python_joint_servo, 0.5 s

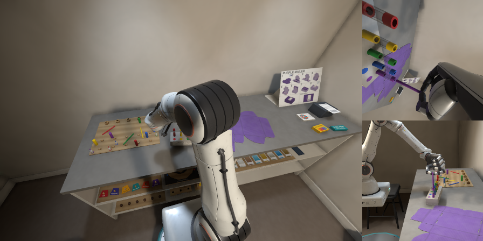R joints -19 18 119 -115 102 24, 533 -131 1016, -33 -92 -21, 94 -34 3, 0, tips 25 54 154, 27 77 156, 9 63 92, -14 60 82, -31 59 74. Torso joints 448. Base. Camera 21 137 1519, 70 -17 -69, -24 -97 0
arm.servo_j([-0.327, 0.307, 2.081, -2.005, 1.776, 0.415])
arm.gripper.move(0.000)
arm.move_thumb(0.025, 0.054, 0.154)
arm.move_index(0.027, 0.077, 0.156)
arm.move_middle(0.009, 0.063, 0.092)
arm.move_ring(-0.014, 0.060, 0.082)
arm.move_little(-0.031, 0.059, 0.074)
torso.move(0.448)
base.move(0.000, 0.000, 0.000)

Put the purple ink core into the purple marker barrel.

arm.servo_j([-0.326, 0.339, 2.084, -2.005, 1.769, 0.453])
arm.move_thumb(0.025, 0.056, 0.153)
arm.move_index(0.027, 0.074, 0.155)
arm.move_ring(-0.014, 0.059, 0.082)
arm.move_little(-0.030, 0.058, 0.074)
